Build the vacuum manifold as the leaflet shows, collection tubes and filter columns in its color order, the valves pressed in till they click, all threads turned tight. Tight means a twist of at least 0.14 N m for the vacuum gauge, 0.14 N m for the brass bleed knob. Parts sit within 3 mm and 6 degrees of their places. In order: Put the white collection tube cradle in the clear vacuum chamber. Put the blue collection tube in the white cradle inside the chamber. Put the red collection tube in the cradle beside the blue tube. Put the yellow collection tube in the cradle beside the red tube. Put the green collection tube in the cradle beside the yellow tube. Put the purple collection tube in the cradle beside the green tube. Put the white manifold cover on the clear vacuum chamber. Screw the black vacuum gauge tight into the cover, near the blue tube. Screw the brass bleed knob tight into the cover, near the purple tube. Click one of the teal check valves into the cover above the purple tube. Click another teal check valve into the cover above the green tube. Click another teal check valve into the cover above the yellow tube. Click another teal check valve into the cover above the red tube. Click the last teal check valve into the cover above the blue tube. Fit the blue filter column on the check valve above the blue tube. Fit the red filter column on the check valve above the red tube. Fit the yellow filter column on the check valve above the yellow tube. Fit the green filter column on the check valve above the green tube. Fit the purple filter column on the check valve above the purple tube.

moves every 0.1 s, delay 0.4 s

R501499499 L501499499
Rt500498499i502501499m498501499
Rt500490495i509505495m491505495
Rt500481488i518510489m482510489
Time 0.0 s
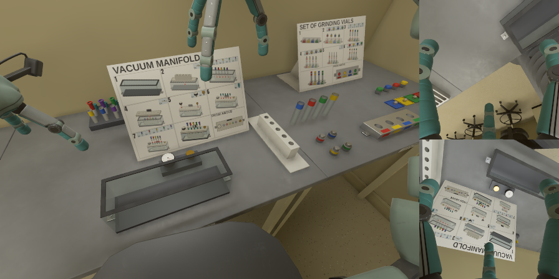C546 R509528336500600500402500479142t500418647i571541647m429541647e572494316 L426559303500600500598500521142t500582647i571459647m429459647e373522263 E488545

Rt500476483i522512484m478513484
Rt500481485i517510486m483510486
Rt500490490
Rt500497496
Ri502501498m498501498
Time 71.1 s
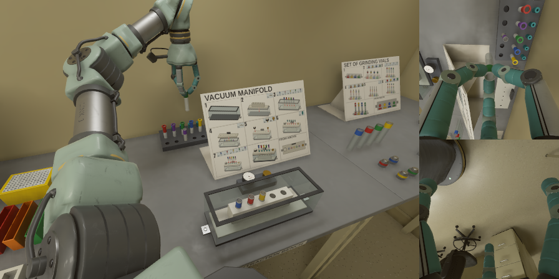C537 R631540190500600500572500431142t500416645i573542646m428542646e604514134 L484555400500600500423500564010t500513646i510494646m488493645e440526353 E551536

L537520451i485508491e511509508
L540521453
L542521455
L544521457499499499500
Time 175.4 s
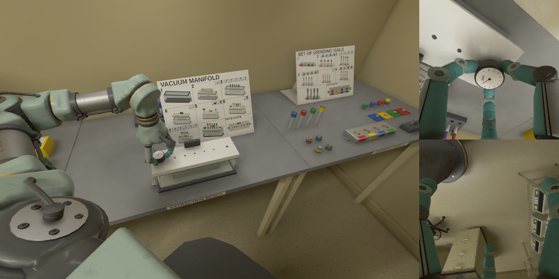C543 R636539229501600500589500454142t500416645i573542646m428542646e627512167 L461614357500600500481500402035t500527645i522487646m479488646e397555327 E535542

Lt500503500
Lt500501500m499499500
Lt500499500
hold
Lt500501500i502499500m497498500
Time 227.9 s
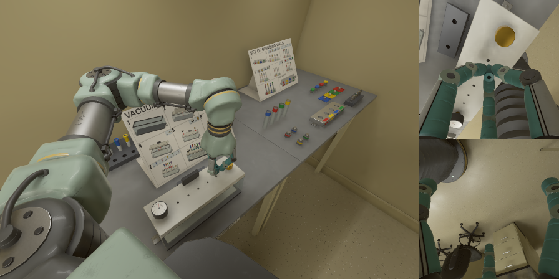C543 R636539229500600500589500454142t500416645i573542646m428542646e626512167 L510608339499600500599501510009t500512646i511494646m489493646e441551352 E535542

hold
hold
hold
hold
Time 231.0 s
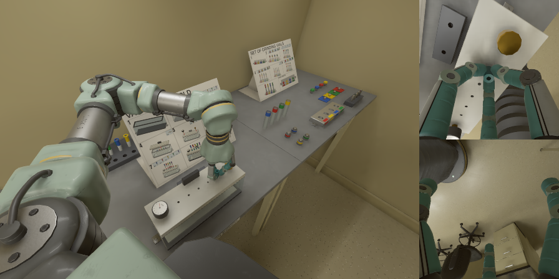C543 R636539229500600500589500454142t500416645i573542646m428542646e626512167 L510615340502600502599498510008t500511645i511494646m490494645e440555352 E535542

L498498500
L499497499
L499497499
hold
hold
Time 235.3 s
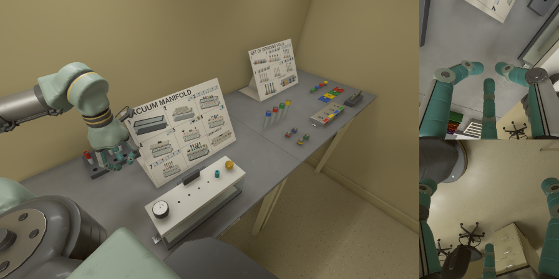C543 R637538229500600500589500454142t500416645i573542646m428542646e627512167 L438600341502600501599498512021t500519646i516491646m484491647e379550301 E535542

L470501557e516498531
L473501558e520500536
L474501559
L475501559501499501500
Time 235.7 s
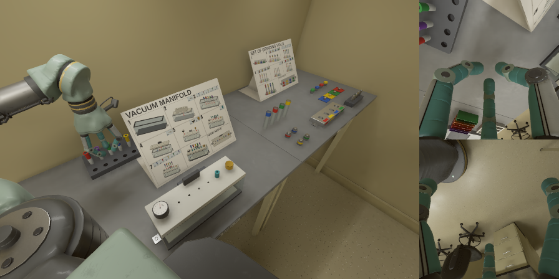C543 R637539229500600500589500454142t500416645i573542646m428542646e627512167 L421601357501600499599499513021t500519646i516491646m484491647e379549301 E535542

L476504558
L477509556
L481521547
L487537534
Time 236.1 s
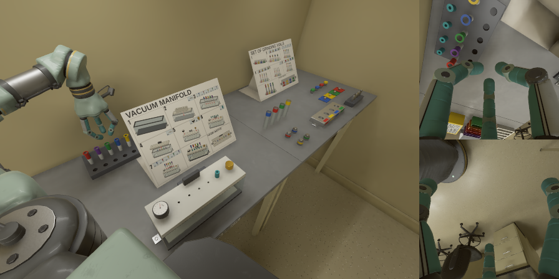C543 R637538229501600500589500454142t500416645i573542646m428542646e627512167 L411602377501600499599500513021t500519646i516491646m484491647e385549312 E535542

L493547520
L497545509
L500532502
L501516499
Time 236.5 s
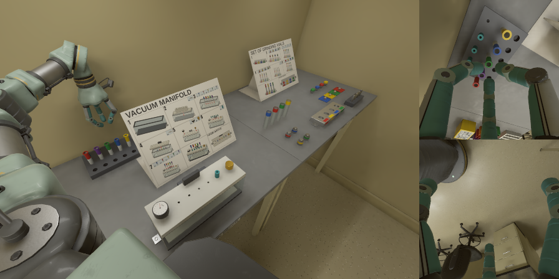C543 R637538229501600500589500454142t500416645i573542646m428542646e627512167 L402606397501600499599500514021t500519646i516491646m484491647e397550327 E535542

hold
hold
hold
hold
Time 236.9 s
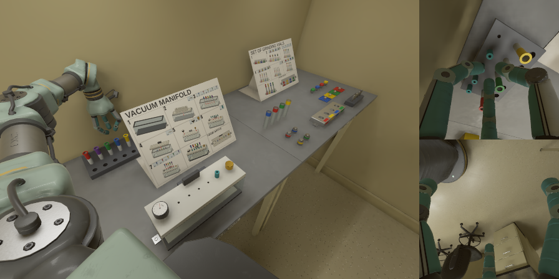C543 R636538229501600500589500454142t500416645i573542646m428542646e627512166 L400621402500600499599500514021t500519646i516491646m484491647e403555332 E535542

L500499499
hold
hold
hold
hold
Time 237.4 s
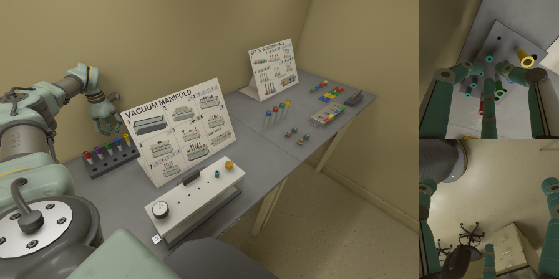C543 R636538229501600500589500454142t500416645i573542646m428542646e627512167 L400623403500600500599500514021t500519646i516491646m484491647e403555332 E535542

hold
L501498498
L502498498
hold
L501498498
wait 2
L500503498500498500500
L499508497500496500500
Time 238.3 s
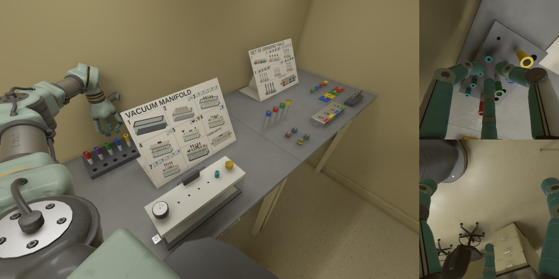C543 R636538229501600500589500454142t500416645i573542646m428542646e627512167 L401623402500600500599500513021t500519646i516491646m484491647e403555332 E535542

L499516497
L499521498
L500525499
L500525499
L500521499
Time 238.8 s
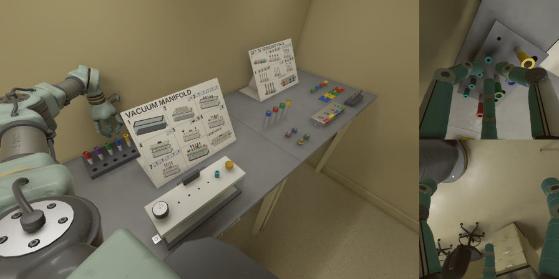C543 R636538229501600500589500454142t500416645i573542646m428542646e627512167 L400625402500600500599500516021t500519646i516491646m484491647e403556332 E535542

L500515498
L500508498
hold
hold
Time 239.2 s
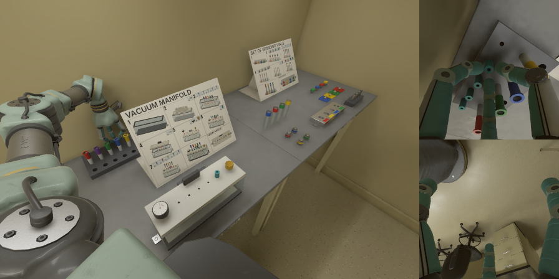C543 R636538229501600500589500454142t500416645i573542646m428542646e627512167 L400634402500600500599500517021t500519646i516491646m484491647e404559333 E535542

Lt500497501i497501501m504502500
Lt500496501i497502501m505503500
Lt500495500i496502500
Lt500494500i495503500m505503500
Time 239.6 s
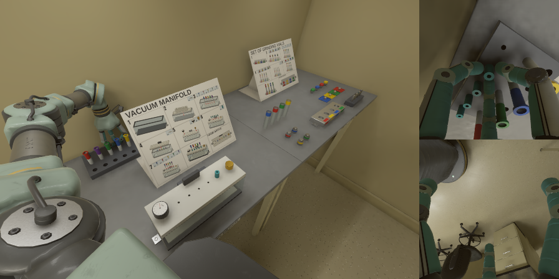C543 R636538229501600500589500454142t500416645i573542646m428542646e627512167 L400638402500600500599500517021t500519646i516491646m484491647e405561334 E535542

Li495503500m505503500
Lt500497498i495503497m505503497
Lt500493496i490506494m510506494
Lt500489493i486508490m514508490
hold
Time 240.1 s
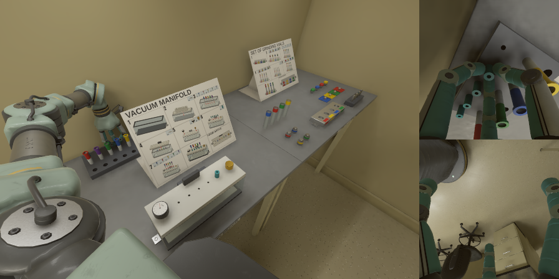C543 R636538229501600500589500454142t500416645i573542646m428542646e627512167 L400638402500600500599500517013t500514647i513493647m488493647e405561334 E535542

Lm513507492
Li486508492
Lt500493497i490506495m508504496
hold
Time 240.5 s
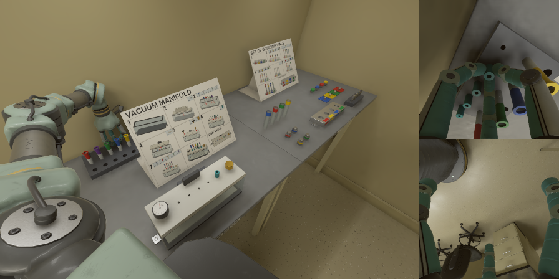C543 R636538229501600500589500454142t500416645i573542646m428542646e627512167 L400638402500600500599500517010t500514647i512493647m490494647e405561334 E535542

hold
L500485499i490507494
L500470499
L500452498
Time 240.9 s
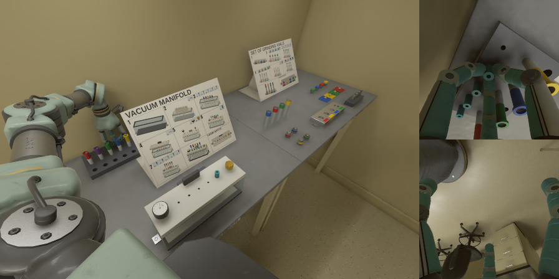C543 R636538229501600500589500454142t500416645i573542646m428542646e627512167 L400638402500600500599500517009t500513646i512493646m490495646e405561334 E535542

L501442495
L504437488
L507439480t500491496i489507494m510505495
L511448466500501500500t500490495i487507493m511506494
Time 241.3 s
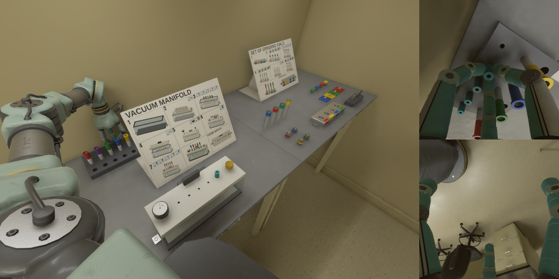C543 R636538229501600500589500454142t500416645i573542646m428542646e627512167 L400632402500600500599500517010t500514647i512493646m490494646e403558332 E535542

L515460455500502500500t500489495i486508492m512507493
L518474445500503500500
L520485440
Re501500501 L522494437499502499500e473497458
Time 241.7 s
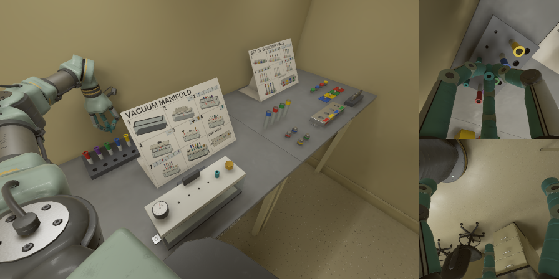C543 R636538229501600500589500454142t500416645i573542646m428542646e627512167 L401613399500600500599500517010t500513647i512494646m490494646e398552328 E535542

L523498437499502499500e477500460
L524499438499503499500e481503464
L525500439499503499500
L529499440499503499500
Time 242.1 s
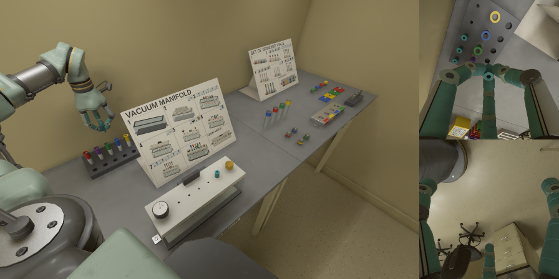C543 R636538229501600500589500454142t500416645i573542646m428542646e627512167 L407602382499600501599501514009t500513646i512494646m490494646e386548314 E535542

L534499443499503499500
L541499448499503499500
L547499453499503499500e501505504
L552499461499503499500e508507520
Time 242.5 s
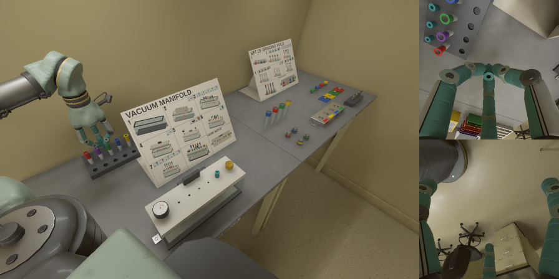C543 R637539229501600500589500454142t500416645i573542646m428542646e627512167 L416602358499600501599500511009t500513647i512493646m490494646e377548297 E535542

L556499468499503500500e514506535
L560499476499503500500
L562499483499503499500
L564499490499503499500
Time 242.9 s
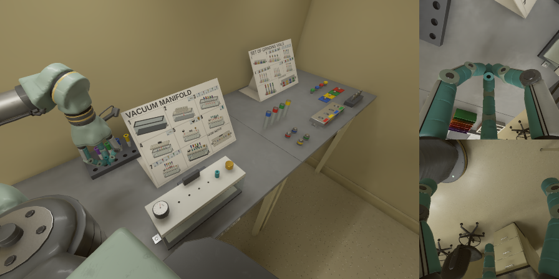C543 R637539229501600500589500454142t500416645i573542646m428542646e627512168 L429602342500600501600500508009t500513646i512493646m490494646e377548295 E535542

L564499496499503499500
L565498500
L565498503500502499500e561495559
L565499503500503499500
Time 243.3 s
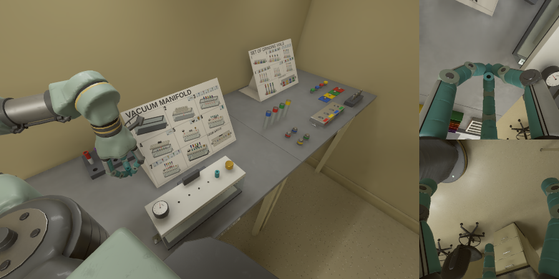C543 R637538229500600500589500454142t500416645i573542646m428542646e627512167 L449602333499600501600501504009t500513646i512494646m490494646e383550310 E535542

L564500503
L563503503500503500500
L560507504
L547513503500502499500
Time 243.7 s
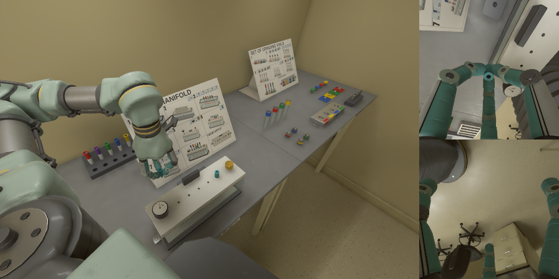C543 R637538229501600500589500454142t500416645i573542646m428542646e627512167 L472601332500600500600500501009t500513647i512494646m490494646e403549333 E535542

L531517502
L514513500
hold
L499501499
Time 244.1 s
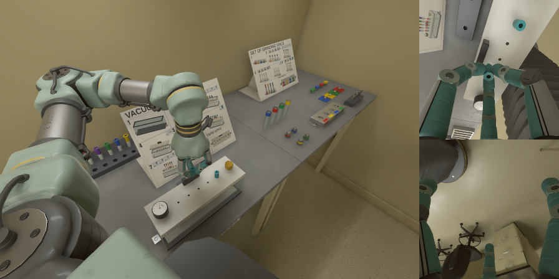C543 R636539229501600500589500454142t500416645i573542646m428542646e627512167 L495603333499600500600501497009t500513647i512494646m490494646e427548348 E535542

hold
hold
hold
Lt501490495i485507492m511508493
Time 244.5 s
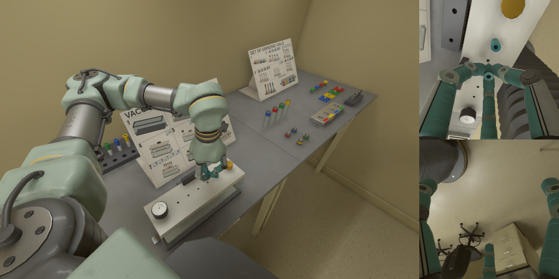C543 R636539229500600500589500454142t500416645i573542646m428542646e626512167 L503608334500600500600500497009t500513647i512494646m490494646e435551351 E535542

hold
hold
hold
hold
